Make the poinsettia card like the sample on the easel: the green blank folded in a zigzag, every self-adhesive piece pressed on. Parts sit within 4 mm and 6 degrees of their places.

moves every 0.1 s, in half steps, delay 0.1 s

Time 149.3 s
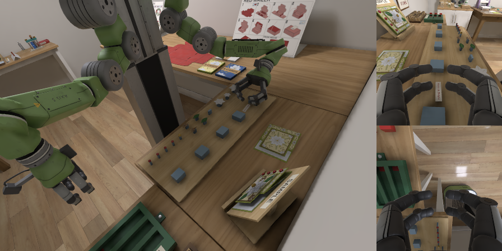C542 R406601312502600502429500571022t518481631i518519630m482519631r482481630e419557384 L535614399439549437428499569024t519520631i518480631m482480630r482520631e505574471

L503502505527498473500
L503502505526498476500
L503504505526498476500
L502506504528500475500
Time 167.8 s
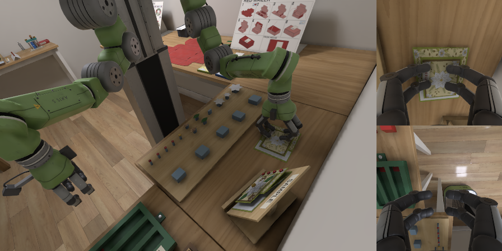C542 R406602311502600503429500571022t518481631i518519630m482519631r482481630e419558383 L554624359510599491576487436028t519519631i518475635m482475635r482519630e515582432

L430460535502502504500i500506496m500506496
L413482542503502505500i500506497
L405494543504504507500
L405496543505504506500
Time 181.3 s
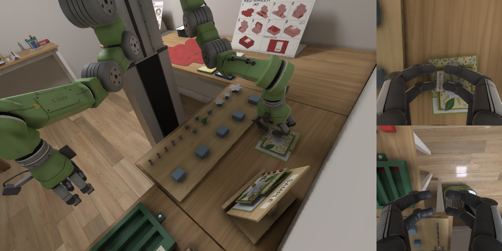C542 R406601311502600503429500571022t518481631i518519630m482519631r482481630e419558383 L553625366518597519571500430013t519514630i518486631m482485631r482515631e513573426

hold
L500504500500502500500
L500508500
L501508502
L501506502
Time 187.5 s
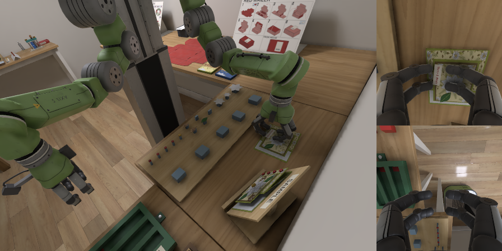C542 R406601311503600502429500571022t518481631i518519630m482519631r482481630e419558383 L550628362496600503576505436021t519518629i518481631m482481630r482519629e518574429

Lt500502502
Lr500502503
Lt499503503
L498512505
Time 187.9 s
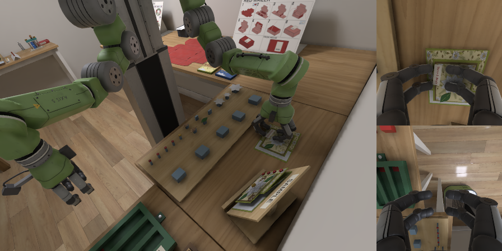C542 R406601311503600502429500571022t518481631i518519630m482519631r482481630e419558383 L550628362496600503576504436021t519518629i518481631m482481630r482518629e518574429

L498514505t499504503r500503503
Lt500504503
L497514504t500501502i500502500m500502500r500501502
Lt500499501i500504499m500503499r500498500
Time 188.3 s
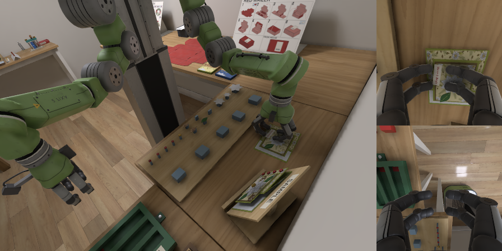C542 R406601311503600502429500571022t518481631i518519630m482519631r482481630e419558383 L550628362497600502577504436021t518518629i518481631m482481630r482518629e518574429

L500514504t500497499i500507497m500507497r500494498
Lt500496498i500509495m500510495r500492497
Lt500496499i500508496
L496510506i500506498m500504499r500496500
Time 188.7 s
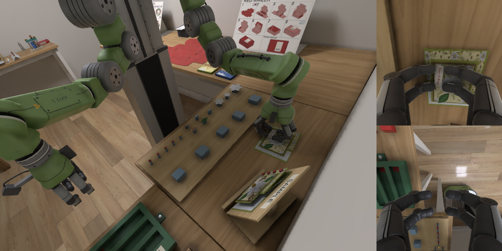C542 R406602311502600503429500570022t518481631i518519630m482519631r482481630e419558383 L550629362497600503576505436013t518514627i518485629m482487627r482512627e518574429

Lm500503500
L499508503t500500502i500503499m500501500r500499501
Lt500501503i500502500m500500501r500501502
hold
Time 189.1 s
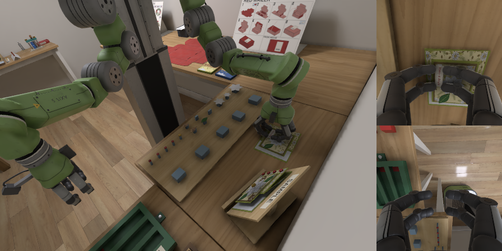C542 R406601311503600502429500571022t518481631i518519630m482519631r482481630e419558383 L550629362496600503576505436010t518513627i518486629m482487628r482511627e518574429

Lt500502503i500501500m500499501r500502502
Lt500503503i500499500m500498501r500503502
L500510504m500497501
Lt500504503i500499501r500504503
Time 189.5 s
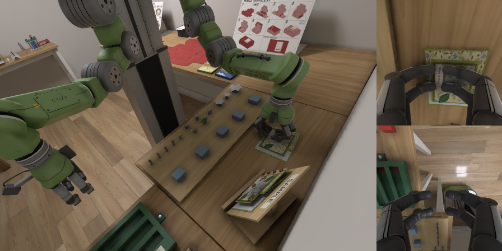C542 R406601311503600502429500571022t518481631i518519630m482519631r482481630e419558383 L550629362496600503576505436010t518512627i518486629m482487628r482511627e518573429

Li500498501m500497502
Li500499501
L500508504m500498501
L500506504500502500500t500501503i500502501m500501501r500501503
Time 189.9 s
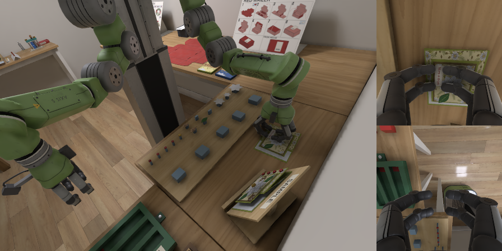C542 R406601311503600502429500571022t518481631i518519630m482519631r482481630e419558383 L550629362496600503576505436011t518513627i518486629m482486629r482511627e518573429

L500504504499502498500i500502500r500501502
L500502504499500498500
L497502504497500499500
L497500504497500499500
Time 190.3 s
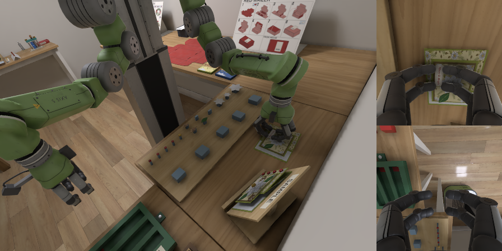C542 R406602311502600503429500571022t518481631i518519630m482519631r482481630e419558383 L550629362498600502576503435010t518512629i518486630m482487629r482512628e517574429

L498498505499500498500
L500498504499500498500
L499498503t500499500i500502500m500501500r500499500
hold
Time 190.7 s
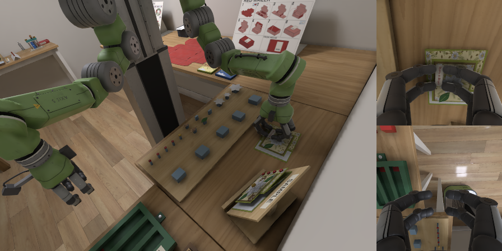C542 R406601311502600503429500571022t518481631i518519630m482519631r482481630e419558383 L550628362499600501576501435010t518513630i518487629m482487629r482512629e517575430

hold
Lm500501500
Lr500499500
Li500502500
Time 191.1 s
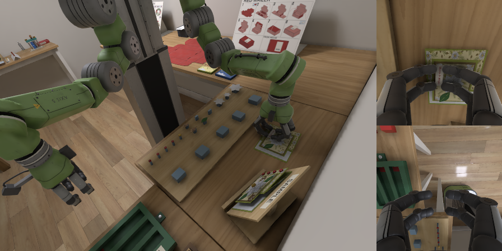C542 R406601311502600503429500571022t518481631i518519630m482519631r482481630e419558383 L550628362499600501576501435008t518512630i518488630m482488630r482511629e517575430

Lm500501500
hold
hold
L501498502
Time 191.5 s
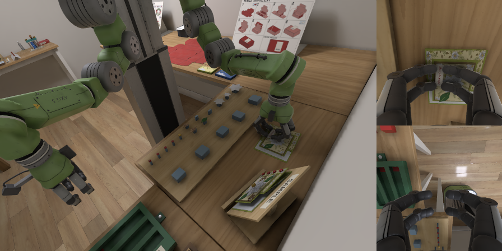C542 R406601311502600503429500571022t518481631i518519630m482519631r482481630e419558383 L550628362499600501576501435008t518513630i518488630m482488630r482511629e517575430

hold
L500498500499498498500
L500498500499496498500
hold
hold
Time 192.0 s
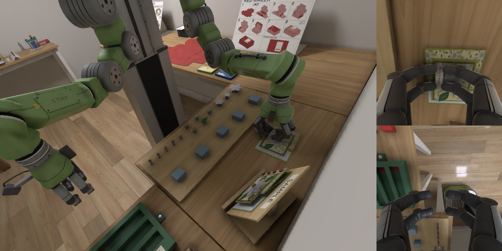C542 R406601311502600503429500571022t518481631i518519630m482519631r482481630e419558383 L550628362500600501577501436008t518513630i518488630m482488630r482511629e516575430

L498498501500498500500
L496498500500496500500
hold
L498500501i500501499
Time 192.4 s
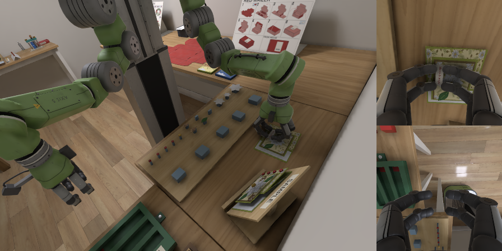C542 R406601311502600503429500571022t518481631i518519630m482519631r482481630e419558383 L550628361500600501578501438008t518513630i518488630m482488630r482511629e516575430

hold
Lt500501500i500499500m500499500r500501500
Lt500502500i500498500m500498500r500502500
Lt500503500i500497500m500497500r500503500
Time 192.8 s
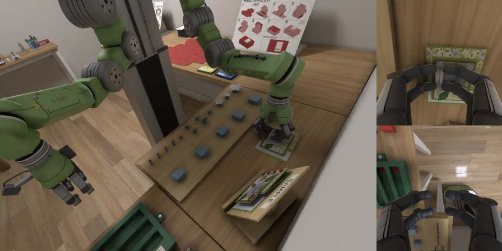C542 R406601311502600503429500571022t518481631i518519630m482519631r482481630e419558383 L550628361500600501578501438008t518513630i518488630m482488630r482512629e516575430

hold
Lm500498500
hold
Lm500499500
hold
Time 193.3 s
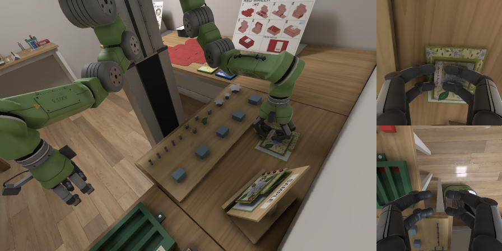C542 R406601311502600503429500571022t518481631i518519630m482519631r482481630e419558383 L550628361500600501578501438014t518515630i518486630m482485630r482514629e516575430

hold
L504496503494496505500
L505496502489494510500
L503500501491496509500
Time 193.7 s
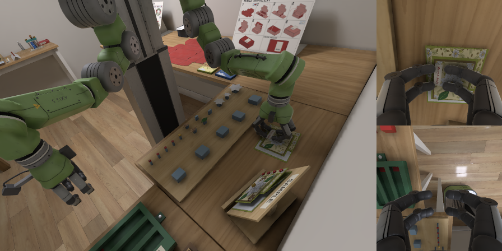C542 R406602311502600503429500571022t518481631i518519630m482519631r482481630e419558383 L550628361498600499579501439014t518516630i518485630m482484630r482514629e517575430

L499506503
L497510504
L497514504
Li500500501
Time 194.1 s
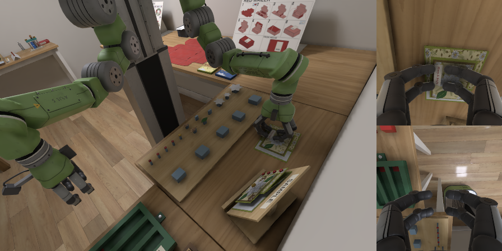C542 R406601311502600502429500571022t518481631i518519630m482519631r482481630e419558383 L550628361495600495580501440014t518515629i518485629m482484630r482514629e517575432

Li500500502
Lt500500502
hold
Lt500501503i500500503
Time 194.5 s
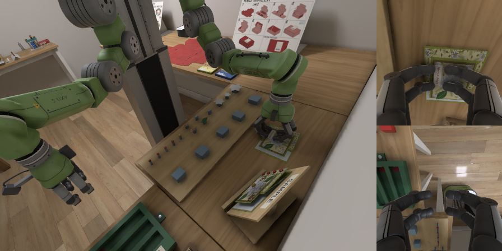C542 R406601311503600502429500571022t518481631i518519630m482519631r482481630e419558383 L550628361495600495580501440013t518515628i518485629m482484630r482514629e517575432

L498508505502500499500m500501500
L497504504505500497500i500499503
L499502503507500496500
L499498503505500497500t500504502i500495502m500498500r500503500
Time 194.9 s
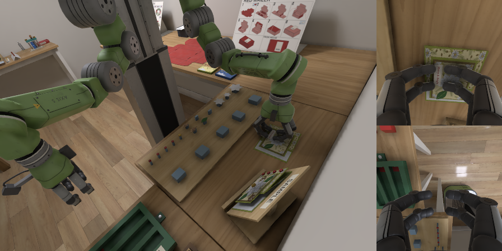C542 R406601311503600502429500571022t518481631i518519630m482519631r482481630e419558383 L550628361497600497580501440012t518515630i518486630m482485630r482514629e517575431

Lt500506502i500493502m500496500r500504500
Lt500506502i500492502m500495501r500504501
Lt500505501i500496500m500495501
Li500499499
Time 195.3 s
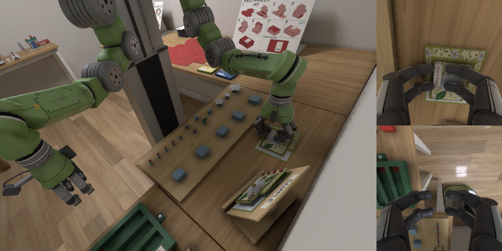C542 R406602311502600503429500571022t518481631i518519630m482519631r482481630e419558383 L550628361498600499580501440021t518519631i518481632m482483630r482517630e517574430

Lt500503501i500501498m500499500
Lm500501500
Li500501499
Lt500501501i500501500
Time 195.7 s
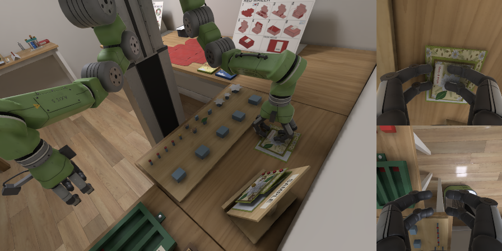C542 R406601311502600503429500571022t518481631i518519630m482519631r482481630e419558383 L550628361498600499580501440024t518521631i518480631m482480631r482518630e517574430

Lt500500501
hold
hold
L499496503t500500501
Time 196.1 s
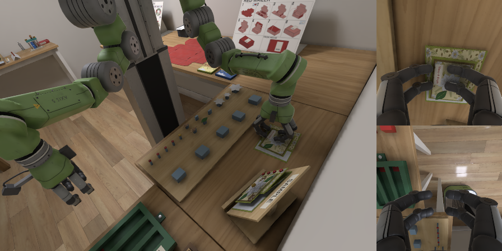C542 R406601311502600503429500571022t518481631i518519630m482519631r482481630e419558383 L550628361498600499580501440023t518521631i518481630m482481631r482518630e517574430

L499494503500502500500t500497500i500503500m500503500r500498500
Lt500494499i500505500m500505500r500495500
L501496502499504498500t500494499m500505500
L499496503499506498500t500495499i500505500m500505500r500495500
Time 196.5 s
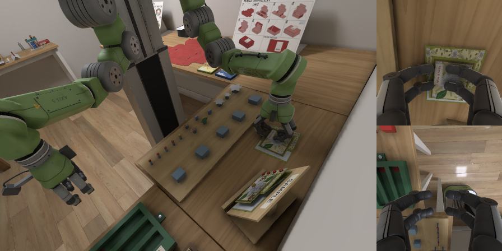C542 R406601311502600503429500571022t518481631i518519630m482519631r482481630e419558383 L550627361498600500580501439017t518517631i518484631m482484631r482516630e517574430

L497498504500506500500t500497500i500505500m500505500r500495500
L499500503500506500500t500497500i500505500m500505500r500495500
L499500503501508497500t500497500i500505500m500505500r500495500
L499498503501508497500t500496500i500505500m500505500r500495500
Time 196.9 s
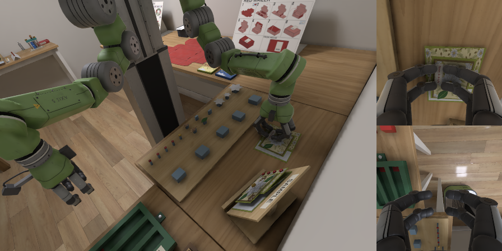C542 R406601311502600503429500571022t518481631i518519630m482519631r482481630e419558383 L550627361499600500576500435007t518512631i518489631m482489631r482510630e517574430

Lt500496500i500505500m500505500r500495500
L500504504t500496500i500505500m500505500r500496500
L499506503t500496500i500503500r500497500
L499504503i500501499m500501499r500499499
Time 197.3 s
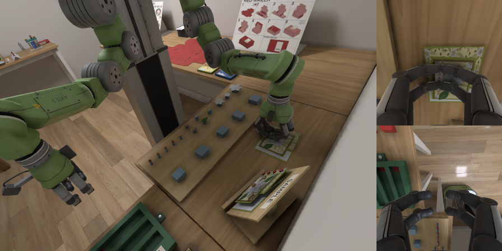C542 R406601311502600503429500571022t518481631i518519630m482519631r482481630e419558383 L550628361500600500575500433000t518508631i518494631m482493631r482507631e516575430

Lt500498499i500503498m500504498r500496498
Li500504498
hold
Lt500499499r500496498
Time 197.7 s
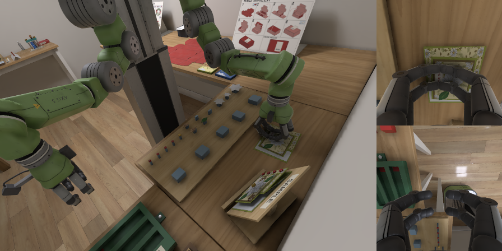C542 R406601311502600503429500571022t518481631i518519630m482519631r482481630e419558383 L550628361500600500575500433000t518507631i518495631m482494631r482506631e516575430

L502502504500498500500
L501502502500496500500
L501502502500494500500
L501502502
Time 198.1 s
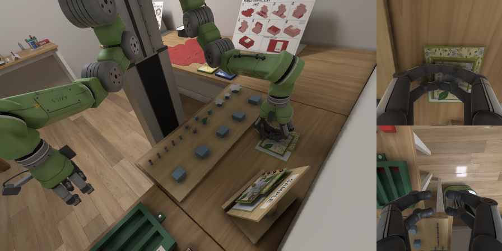C542 R406601311503600502429500571022t518481631i518519630m482519631r482481630e419558383 L550628361500600500576500435000t518508631i518495631m482494631r482506631e516575430

L501502502500498500500
L501502502500498500500
hold
hold
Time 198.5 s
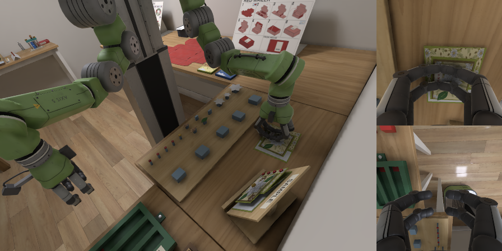C542 R406601311503600503429500571022t518481631i518519630m482519631r482481630e419558383 L550628361500600500577500436000t518508631i518495631m482494631r482506631e516575430

L502498504
L502492504
L503492505506502495500t500500499i500500499m500501499r500499499
L505492509514502488500t500504500i500495500m500496500r500504500
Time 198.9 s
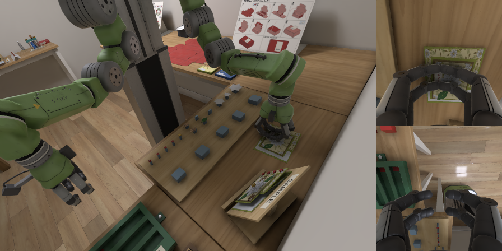C542 R406602311502600503429500571022t518481631i518519630m482519631r482481630e419558383 L550627361501600501577500436000t518508631i518495631m482494631r482506631e516574430

L505494511517504485500t500506500i500491500m500492500r500508500
L506494512519504484500t500506500
L506496512519504484500i500494500
L505496511515504486500
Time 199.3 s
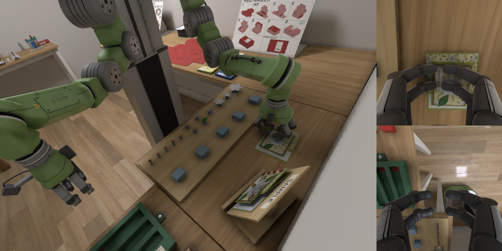C542 R406602311502600503429500571022t518481631i518519630m482519631r482481630e419558383 L552626363512598514575500434010t518514631i518487631m482487631r482513631e515572426

L505500509509502491500
L502502504
hold
L499500503500500500500
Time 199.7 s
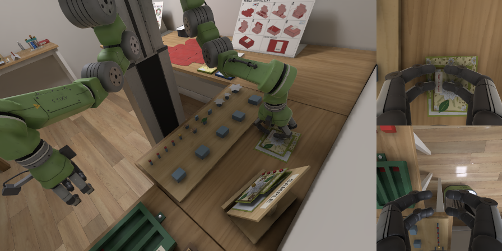C542 R406601311502600503429500571022t518481631i518519630m482519631r482481630e419558383 L553627364517597519574500433013t518515630i518486631m482486631r482514631e514572425

L499500503m500499500
hold
hold
Lt500499500i500501500m500501500r500499500
Lt500498499i500503499m500503499r500497499
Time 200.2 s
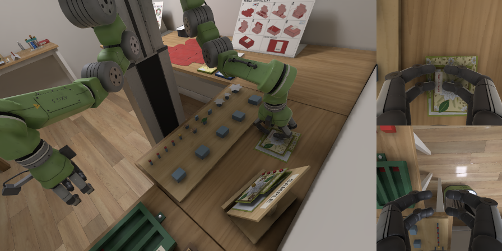C542 R406601311502600503429500571022t518481631i518519630m482519631r482481630e419558383 L553626364517597519574500433013t518515630i518486631m482486631r482514630e514571424

hold
hold
Lt500499500m500503499
hold
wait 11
